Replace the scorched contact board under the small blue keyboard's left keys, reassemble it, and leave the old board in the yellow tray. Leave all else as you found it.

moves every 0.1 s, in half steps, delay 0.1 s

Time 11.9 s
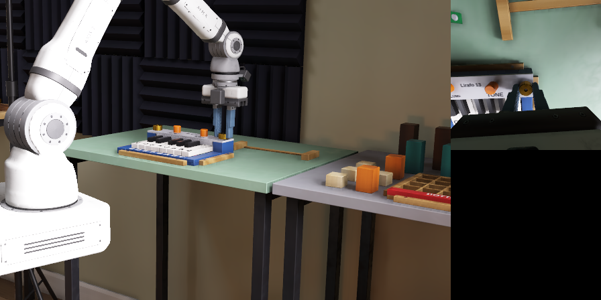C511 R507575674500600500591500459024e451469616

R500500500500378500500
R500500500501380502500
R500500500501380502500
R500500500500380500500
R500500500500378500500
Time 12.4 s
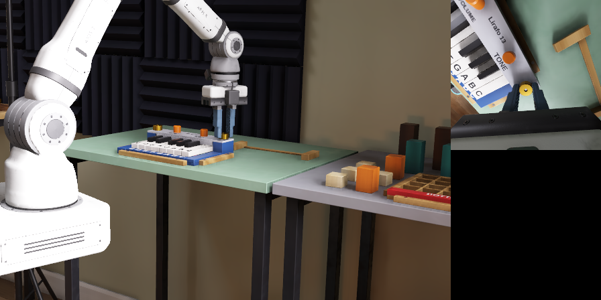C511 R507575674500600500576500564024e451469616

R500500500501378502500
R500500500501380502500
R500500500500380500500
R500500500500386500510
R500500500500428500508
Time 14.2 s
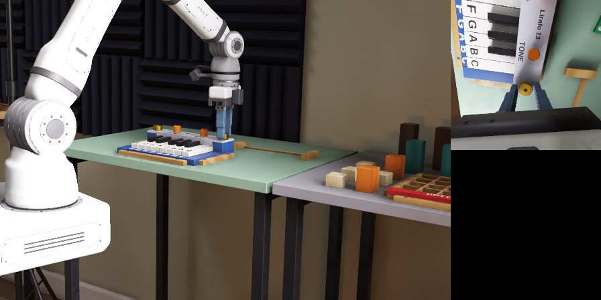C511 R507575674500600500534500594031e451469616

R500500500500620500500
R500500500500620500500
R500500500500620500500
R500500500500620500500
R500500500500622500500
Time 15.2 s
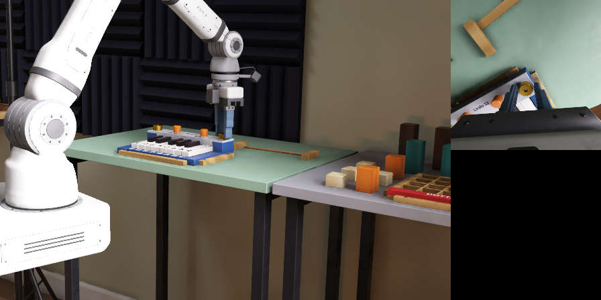C511 R507575674500600500543500410031e451469616

R498500501500620500500
R499500498500620500500
R500500500499620498500
R500498500499620498500
R500498500500620500500
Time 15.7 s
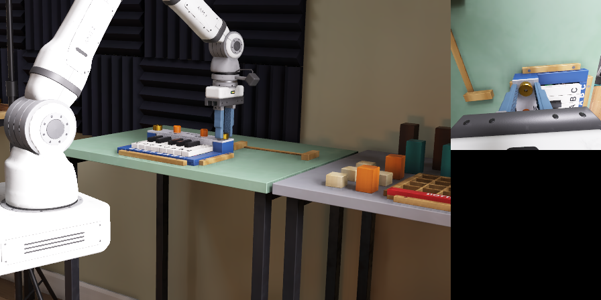C511 R507575674500600500437500422031e451469616

R500500500500622500500
R500500500499622498500
R500500500499620498500
R500498500499604498482
R500500500500522500500
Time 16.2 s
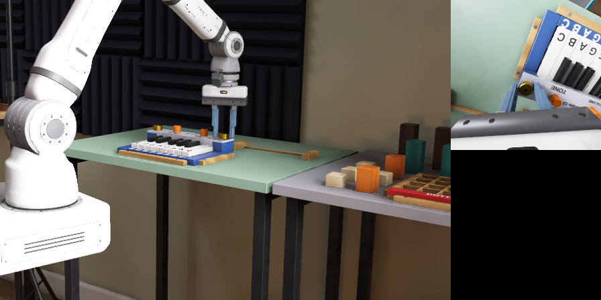C511 R507575674500600500403500523031e451469617

R498500501500432500500
R499500498501388502500
R500498500501380502500
R500498500501378502500
R500498500501378502500
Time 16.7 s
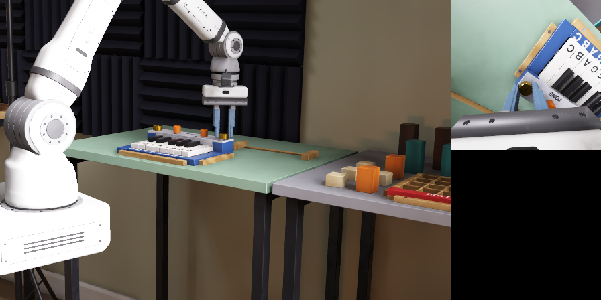C511 R507575674500600500403500475023e451469617

R500498500501380502500
R500498500501380502500
R500498500501380502500
R500498500499378503500
R500498500499378503500
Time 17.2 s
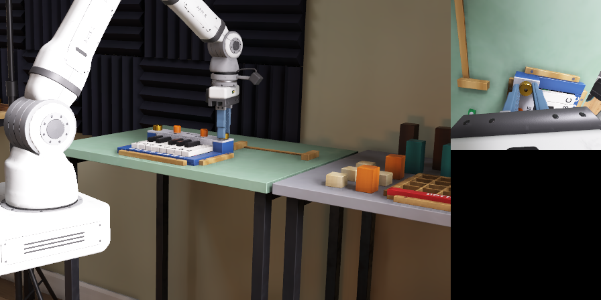C511 R507575674501600500481500402023e451469616

R500498500499380503500
R500498500499380503500
R500498500501378502500
R500498500501378502500
R500498500501380502500
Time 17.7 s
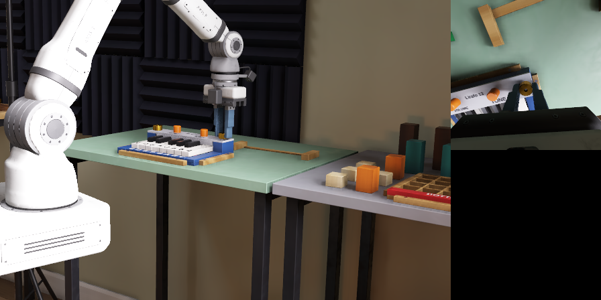C511 R507575674500600500580500440023e451469616

R500498500501380502500
R500498500501380502500
R500498500501378502500
R500498500499378503500
R500498500499380503500
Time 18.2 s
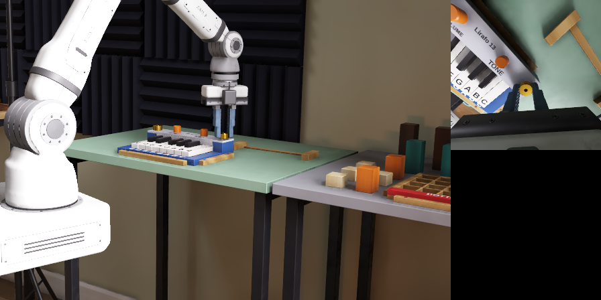C511 R507575674501600500589499546023e451469616

R498498501499380503500
R498498501501380502500
R498498501499378503500
R498498501499378503500
R498498501501388502510
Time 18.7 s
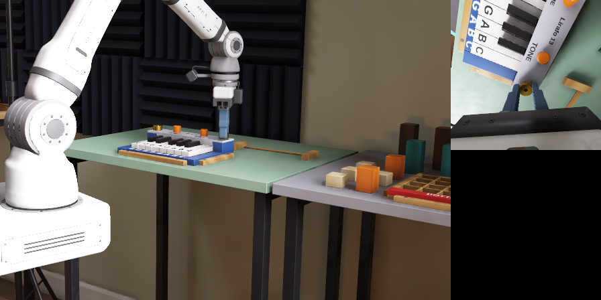C511 R507575674500600500497500600023e451469616

R499498498501430502508
R499500498498474501500
hold
R498500501500500500500
hold
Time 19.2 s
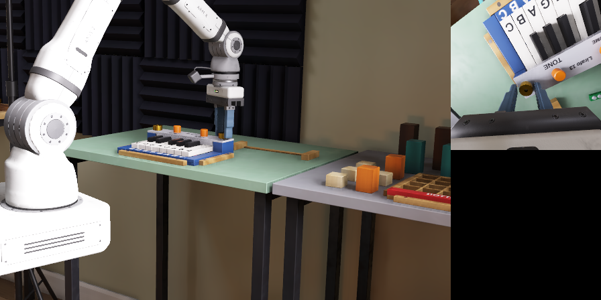C511 R507575674500600500446500584033e451469616

hold
hold
hold
hold
R500500500500550500500
R500500500500600500500
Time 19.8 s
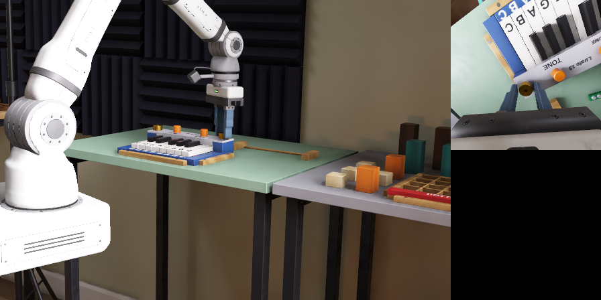C511 R507575674500600500449500586031e451469616

R500500500500618500500
R500500500499620498500
R500500500499622498500
R500498500500620500500
R500498500500620500500
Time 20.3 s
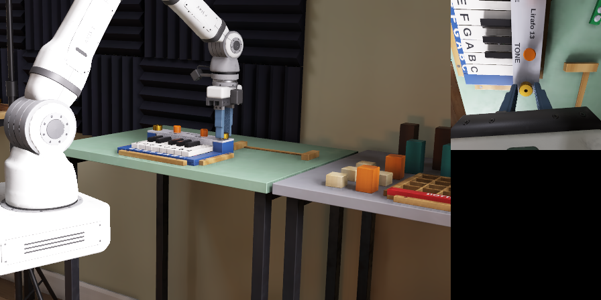C511 R507575674500600500554500584031e451469616

R500500500499620498500
R500500500499622498500
R500500500500622500500
R500500500500620500500
R500500500500620500500
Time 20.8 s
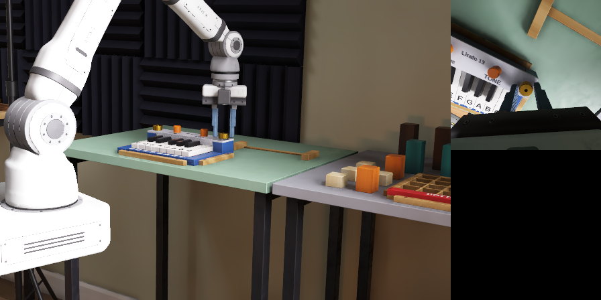C511 R507575674500600500599500488031e451469616

R500498500500620500500
R499498498500620500500
R500500500499622498500
R500500500499622498500
R500500500500620500500
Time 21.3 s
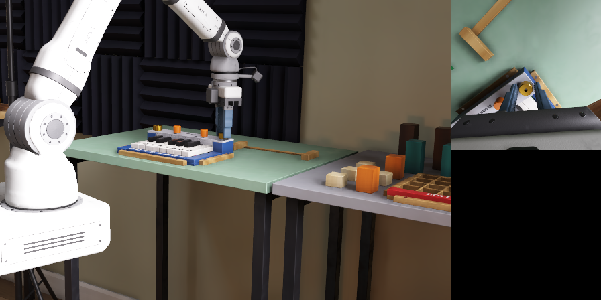C511 R507575674500600500532500405031e451469616

R499500498500620500500
R500500500500620500500
R500500500499620498500
R500498500499622498500
R500498500500622500500
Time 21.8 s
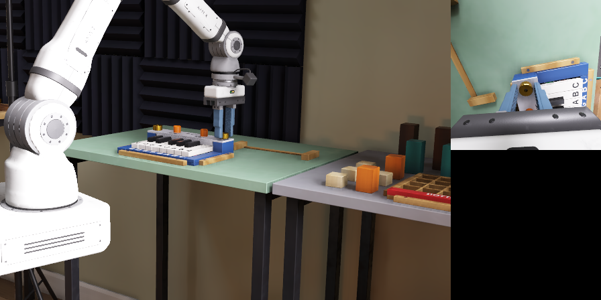C511 R507575674500600500429500430031e451469616

R500500500500620500500
R500500500499620498500
R500500500499620498500
R500500500499604498483
R500500500500522500500
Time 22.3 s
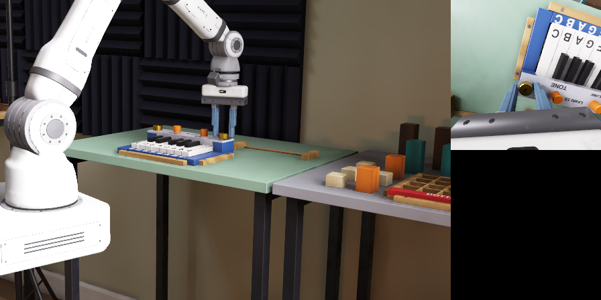C511 R507575674500600500405500532031e451469616

R500498500500432500500
R500498500501388502500
R500498500501380502500
R500498500501380502500
R500498500501378502500
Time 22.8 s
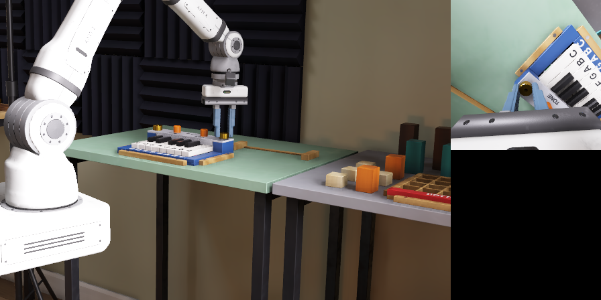C511 R507575674500600500407500464023e451469617

R500498500501378502500
R500498500501380502500
R500498500501380502500
R500498500499378503500
R500498500499378503500
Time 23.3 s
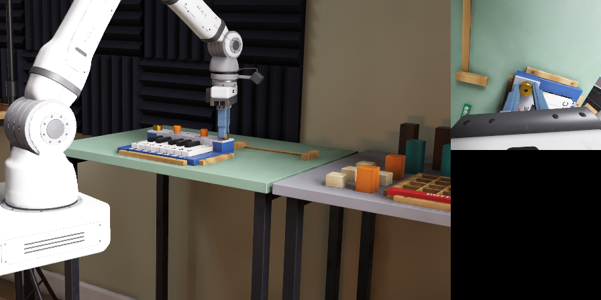C511 R507575674501600500492500400023e451469616

R500498500499380503500
R500498500499380503500
R500498500499378503500
R500498500501378502500
R500498500501380502500
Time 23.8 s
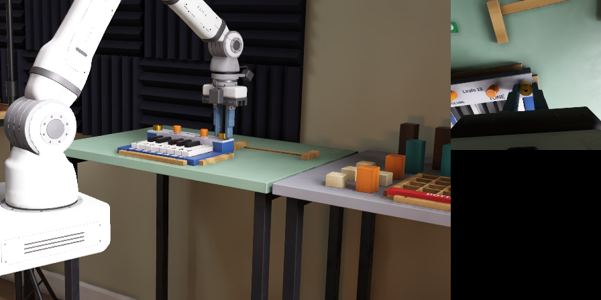C511 R507575674500600500586500450023e451469616

R500498500501380502500
R500498500501380502500
R500498500501380502500
R500498500499378503500
R500498500499378503500
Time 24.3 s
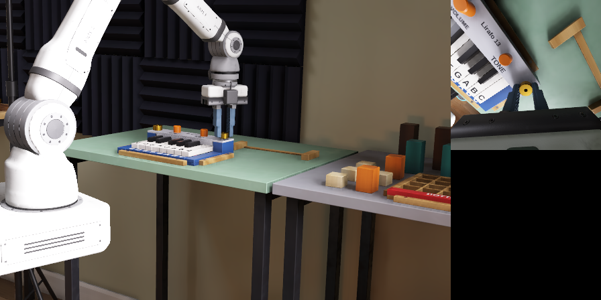C511 R507575674501600500583499555023e451469616

R500498500501380502500
R500498500501380502500
R500498500499378503500
R500498500499378503500
R500498500501388502510
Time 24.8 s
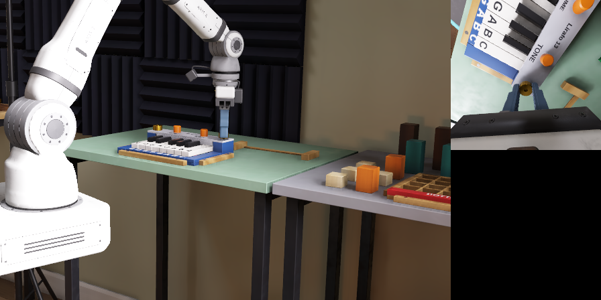C511 R507575674500600500486500599023e451469616

R500498500500430500508
R500498500500474500500
hold
hold
hold
hold
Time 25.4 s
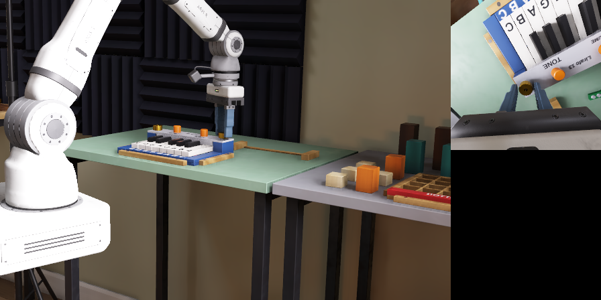C511 R507575674500600500446500584031e451469616

hold
R499500498500550500500
R499500498500598500500
R500500500500618500500
R500500500499620498500
R500500500499622498500
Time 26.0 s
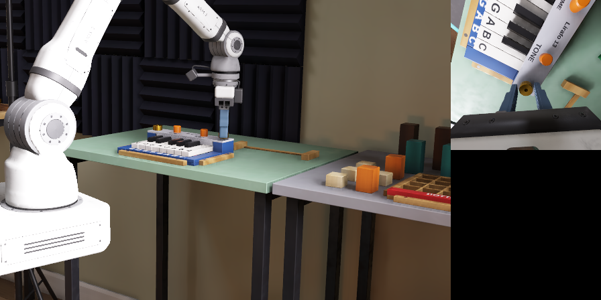C511 R507575674500600500512500599031e451469616

R498500501500622500500
R500500500500620500500
R500500500500620500500
R500498500500620500500
R500498500498622501500
